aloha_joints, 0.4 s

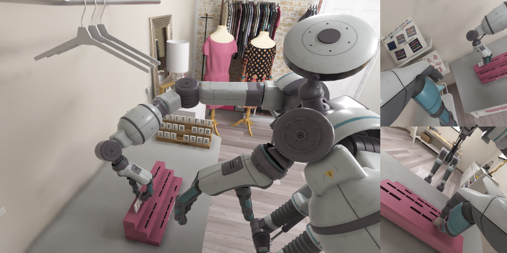R joints 113 12 -106 66 126 -91 -123, 714 36 164, 3 1 -100, -99 15 -3, 6, tips 21 43 154, 29 70 154, 5 69 154. L joints 33 79 30 140 84 -98 44, 459 380 495, -1 -1 -100, -100 1 1, 119, tips 21 14 152, 30 -130 154, 6 -130 154. Torso joints 459. Base. Camera 529 699 894, -1 -87 -50, -100 -2 5
[0.570, 1.374, 0.525, 2.450, 1.473, -1.702, 0.773, 1.00, 0.021, 0.014, 0.152, 0.030, -0.130, 0.154, 0.006, -0.130, 0.154, 1.967, 0.215, -1.855, 1.146, 2.193, -1.595, -2.143, 0.05, 0.021, 0.043, 0.154, 0.029, 0.070, 0.154, 0.005, 0.069, 0.154, 0.459, 0.000, 0.000, 0.000]

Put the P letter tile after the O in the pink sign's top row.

[0.570, 1.374, 0.525, 2.451, 1.473, -1.703, 0.774, 1.00, 0.021, 0.013, 0.152, 0.030, -0.130, 0.154, 0.006, -0.130, 0.154, 1.987, 0.235, -1.836, 1.184, 2.199, -1.605, -2.109, 0.20, 0.021, 0.036, 0.153, 0.029, 0.080, 0.154, 0.005, 0.081, 0.154, 0.460, 0.000, 0.000, 0.000]
